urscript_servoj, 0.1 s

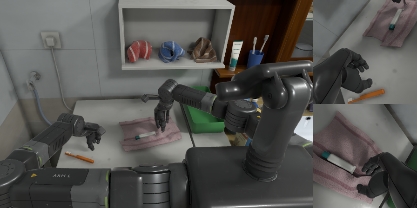R joints 86 -19 -87 34 74 -76 40, 541 154 54, -37 -9 -92, 90 23 -38, 34, tips 15 23 125, 21 72 125, 4 71 125, -12 72 121, -27 73 110. L joints 49 91 -59 107 86 -42 2, 423 446 65, 0 0 -100, -96 27 0, 26, tips 15 -26 124, 21 -67 126, 4 -67 125, -13 -67 121, -27 -70 109. Torso joints 292. Base. Camera -301 249 786, 81 -7 -58, -6 -100 3
servoj([1.5031, -0.3260, -1.5260, 0.5989, 1.2872, -1.3272, 0.6977]) # right
rq_move(165) # right
set_thumb([0.015, 0.023, 0.125]) # right
set_index([0.021, 0.072, 0.125]) # right
set_middle([0.004, 0.071, 0.125]) # right
set_ring([-0.012, 0.072, 0.121]) # right
set_little([-0.027, 0.073, 0.110]) # right
servoj([0.8613, 1.5920, -1.0241, 1.8740, 1.5021, -0.7283, 0.0295]) # left
rq_move(187) # left
set_thumb([0.015, -0.026, 0.124]) # left
set_index([0.021, -0.067, 0.126]) # left
set_middle([0.004, -0.067, 0.125]) # left
set_ring([-0.013, -0.067, 0.121]) # left
set_little([-0.027, -0.070, 0.109]) # left
set_torso([0.292])
set_base([0.000, 0.000, 0.0000])

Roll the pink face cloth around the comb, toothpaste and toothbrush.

servoj([1.4872, -0.3524, -1.5262, 0.5504, 1.2845, -1.3193, 0.6846]) # right
rq_move(164) # right
set_thumb([0.015, 0.022, 0.125]) # right
set_middle([0.004, 0.072, 0.125]) # right
set_little([-0.027, 0.074, 0.110]) # right
servoj([0.8457, 1.6381, -1.0390, 1.8255, 1.6681, -0.6972, -0.1831]) # left
set_middle([0.004, -0.068, 0.126]) # left
set_base([0.000, 0.000, -0.0003])
